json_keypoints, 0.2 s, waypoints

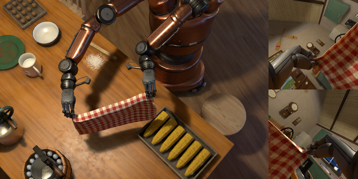R 696 -566 1119, 78 6 -62, 63 -4 78, 0, tips 12 37 104, 18 41 105, 3 39 106, -11 38 102. L 622 -234 1126, 78 7 -62, -61 -5 -79, 0, tips 12 -33 105, 19 -42 105, 3 -40 106, -11 -39 102. Camera 1134 -296 2418, -39 0 -92, 3 100 -1
{"right": {"points": [602.3, -574.1, 1193.7, 689.7, -565.9, 1111.2, 702.2, -566.7, 1126.8], "thumb": [11.7, 36.9, 104.1], "index": [18.2, 41.3, 105.3], "middle": [3.2, 39.0, 106.1], "ring": [-10.6, 38.5, 102.4]}, "left": {"points": [528.2, -242.1, 1199.6, 616.2, -234.4, 1117.8, 628.5, -233.3, 1133.6], "thumb": [11.6, -32.8, 104.8], "index": [18.6, -42.0, 105.5], "middle": [3.4, -39.7, 105.6], "ring": [-10.8, -38.6, 102.1]}}

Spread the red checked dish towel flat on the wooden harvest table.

{"right": {"points": [602.0, -573.6, 1195.0, 689.2, -565.5, 1112.3, 702.0, -566.3, 1128.3], "thumb": [13.7, 47.0, 100.3], "index": [17.0, 34.2, 102.5], "middle": [3.9, 34.7, 103.6], "ring": [-10.6, 38.6, 102.3]}, "left": {"points": [527.8, -241.7, 1200.1, 615.9, -234.0, 1118.2, 628.2, -232.9, 1134.1], "thumb": [14.1, -46.1, 100.3], "index": [17.2, -34.7, 102.6], "middle": [3.9, -35.5, 103.7], "ring": [-10.8, -39.3, 102.1]}}
